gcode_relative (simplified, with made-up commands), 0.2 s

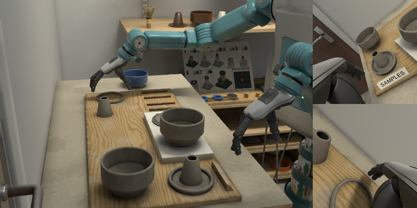R 560 -534 56, -1 -3 -100, 96 -28 0, 96, tips 15 -24 116, 22 118 117, 4 118 118. L 397 152 138, -4 0 -100, -100 0 4, 96, tips 15 12 123, 21 -106 124, 4 -106 125. Camera 917 758 555, -36 -85 -39, -92 39 1

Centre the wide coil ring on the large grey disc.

T1 G91 G1 X1.3 Y-3.5 Z-4.4 A-0.3 B-0.2 C-1.6 S96.0
